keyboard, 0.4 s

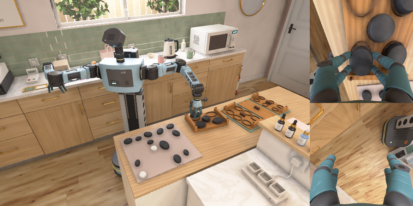R -862 735 1389, 0 100 0, 99 0 -15, 112, tips 19 -66 131, 19 66 131, -19 66 131, -19 -66 131. L 277 849 1150, 0 100 1, 26 1 -96, 43, tips 19 30 130, 19 -30 131, -19 -30 131, -19 30 131. Base. Camera 916, -2 54 84, 100 4 0

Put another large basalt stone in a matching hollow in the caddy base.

L> a1 f13 k1 x15
